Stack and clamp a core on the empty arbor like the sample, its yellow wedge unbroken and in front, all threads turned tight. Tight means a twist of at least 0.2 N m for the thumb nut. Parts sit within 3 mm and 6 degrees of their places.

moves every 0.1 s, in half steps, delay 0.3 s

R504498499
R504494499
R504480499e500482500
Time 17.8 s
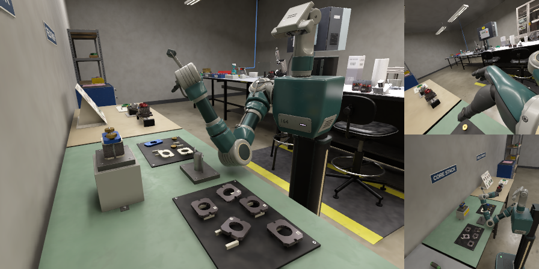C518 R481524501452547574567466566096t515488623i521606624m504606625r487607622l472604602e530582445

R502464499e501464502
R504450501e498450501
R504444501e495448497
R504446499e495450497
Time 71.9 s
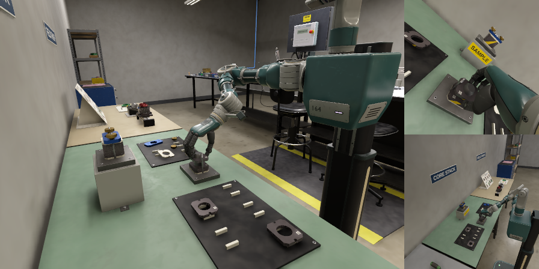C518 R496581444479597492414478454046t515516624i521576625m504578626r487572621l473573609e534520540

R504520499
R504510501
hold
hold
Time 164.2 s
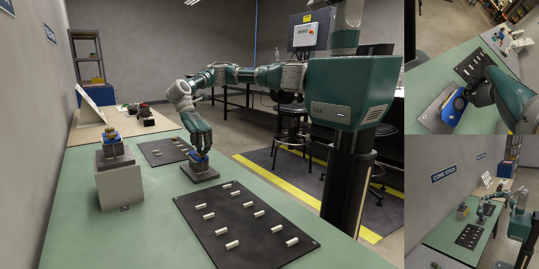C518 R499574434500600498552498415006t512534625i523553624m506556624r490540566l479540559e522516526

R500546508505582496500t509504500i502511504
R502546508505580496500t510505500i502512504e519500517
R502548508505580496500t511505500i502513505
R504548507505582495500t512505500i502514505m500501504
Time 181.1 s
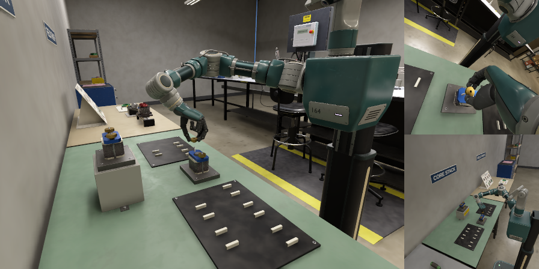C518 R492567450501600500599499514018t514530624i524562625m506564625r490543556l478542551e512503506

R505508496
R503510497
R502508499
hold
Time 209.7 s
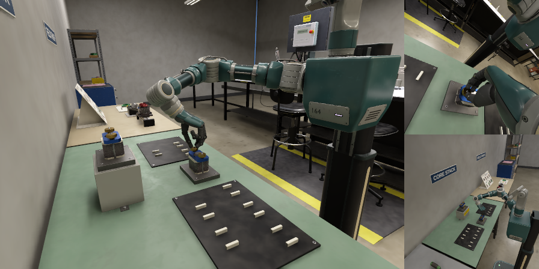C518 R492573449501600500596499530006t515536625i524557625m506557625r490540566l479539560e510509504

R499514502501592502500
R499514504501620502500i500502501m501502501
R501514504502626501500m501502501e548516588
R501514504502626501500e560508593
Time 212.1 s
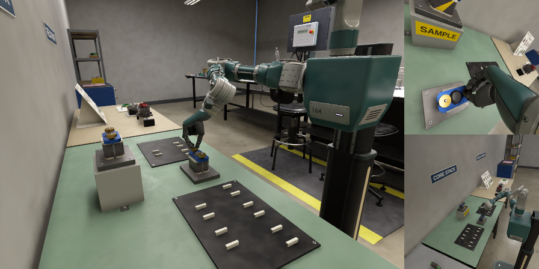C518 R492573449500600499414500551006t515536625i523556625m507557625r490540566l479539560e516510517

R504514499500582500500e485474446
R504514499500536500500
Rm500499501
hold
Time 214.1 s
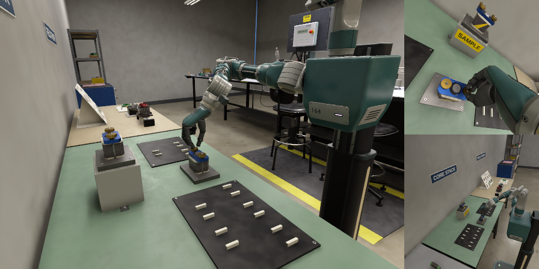C518 R492573450501600502409502459006t515536625i523557626m506557626r490540566l479539560e534512539

R500498500496418499500
R500498500498418499500
R499498498498414501500
R499498498498412501500
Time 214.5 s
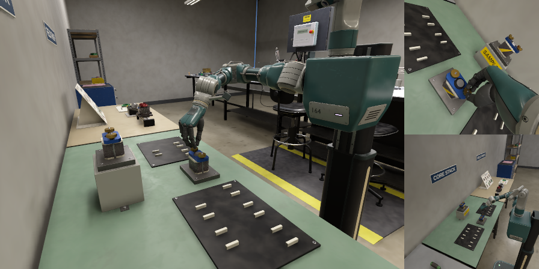C518 R492573450501600501448501414006t515536625i523557626m506557626r490540566l479539560e540516544

R500500500498406499500e455494465
R502498499499396498500
R501500498499386498500
R501498496498380501500
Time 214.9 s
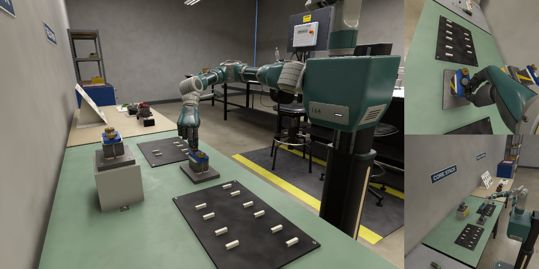C518 R492573450500600501508501400006t515536625i523557626m506557626r490540566l479539560e534514539

R503498495498378501500e429488412
R503498497500378500500
R501498498502380499500e445484409
R502500499502380499500e455482413
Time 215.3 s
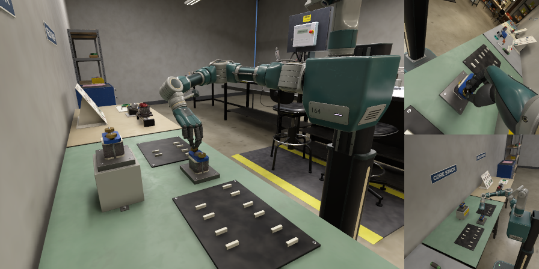C518 R491573450500600500579500438006t515536625i523557626m506557626r490540566l479539560e520512523

R502500499502392499500
R504506499502426499500
R502510501502460501500
R502512501502486501500
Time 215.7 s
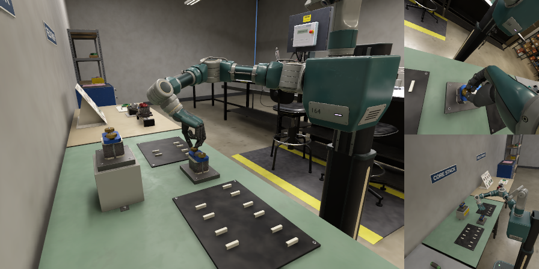C518 R491573449501600499599499516006t515536625i523557626m506557626r490540566l479539560e511509507

R501514502502518501500
R499514502502566501500i501501500m501501500e514506534
R499514502501604504500i501502500e529510565
R499514504501622504500
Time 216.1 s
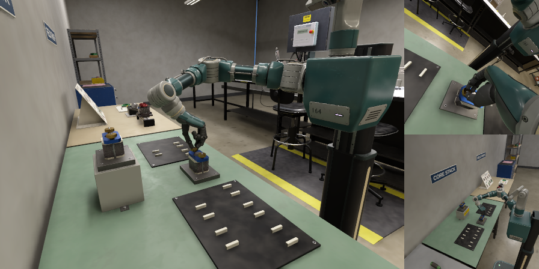C518 R492573449501600500596499528005t515536625i523556625m506556625r490540566l479539560e510510504

R501514504502626501500i501503501m500501501
R502512506502628501500t501500500
R502512506502628501500
R504514505502626501500i500504502e579510588
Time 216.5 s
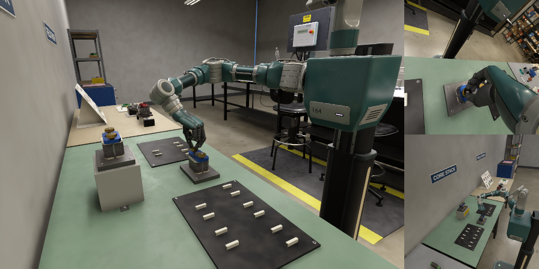C518 R492574449501600500588499453005t514536624i524556624m507557624r490540566l479539560e517512519

R504514505502620501500
R505514503502608501500i500505502
R505514503500596500500m500500501
R504514501500590500500
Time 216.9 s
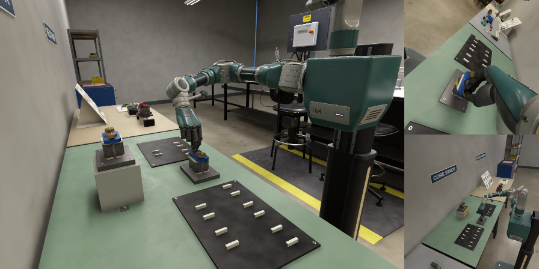C518 R492573449500600500522500402006t515536625i524556625m506558625r490540566l479539560e531514536

R504514501502586499500m500499501
R504514501502584499500i501505502
R504514501502584499500i501506502
R504514501502586499500
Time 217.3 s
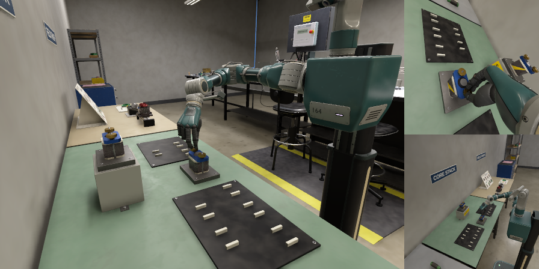C518 R492573449500600500459500409006t515536624i523556625m506559625r490540566l479539560e539517543

R504514501501588498500m500498501e471488477
R504516501501594498500e451476460
R504516501503602497500i501507502e431470438
R504516501503610497500i501506501m500498500e417470418
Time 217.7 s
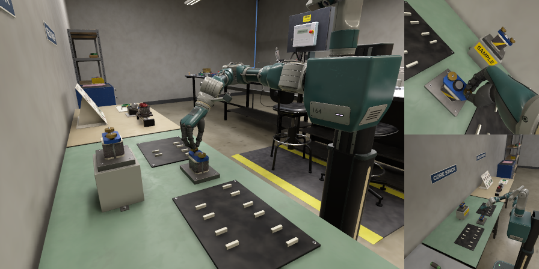C518 R492573449500600500415499447007t515536624i523556626m507559626r490540566l479539560e537516542

R504516501504618499500e411474396
R504516501502624499500i501506501e416480387
R504514501502626499500e430492391
R506514500502626499500m499498501e445490399
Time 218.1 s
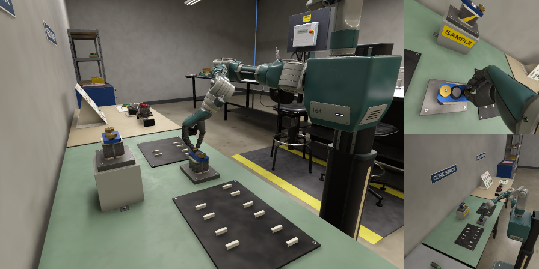C518 R492573449500600499402500519006t515536624i524557625m507557625r490540566l479539560e522510526

R510514499501626498500t500501500i500498500e460472403
R508512498502608499500i499495499m499500502e474464424
R505510496502562499500e488478458
R506512498500522500500i499496499m500502502
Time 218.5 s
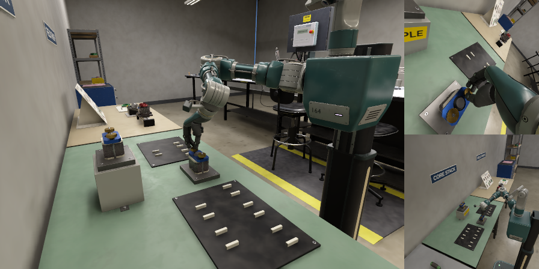C518 R492574449500600500451500587008t514536624i525562627m506555624r490540566l479539560e511506505

R506512498m500502502
Rt502500500i500497499
R505508496m500503503
R506502498498494501500t502499500
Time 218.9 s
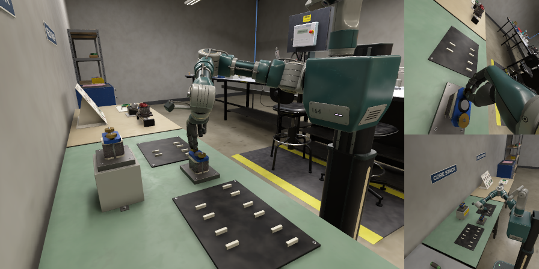C518 R492574449501600501477499597005t514537624i524558626m506555624r490540566l479539560e509502500

R506496498498474501500m500503503
R506494498498436501500t500499500i499497499m500504502
R506496500498406501500t499500500e525492558
R505496503498392501500i499500500
R505498503498390501500i500501500m500499499
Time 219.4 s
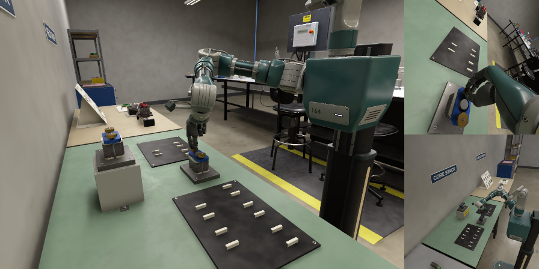C518 R492573448501600501464500593006t516536624i524558626m506556626r490540566l479539560e511502503

R504500501498390501500m500498498
R504500501498390501500
R502498501498390499500i500501500
R502498501498392501500
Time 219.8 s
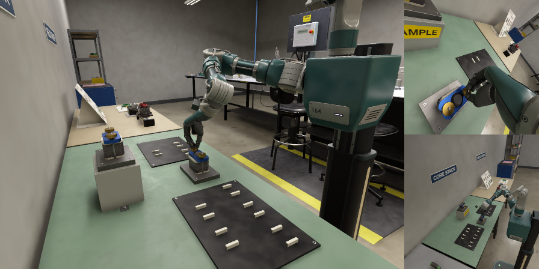C518 R492573449501600501410501544006t515536624i523556625m506559627r490540566l479539560e519503520

R502498499496398501500
R502498499496404501500
R500498500496412499500
R498498501496416499500
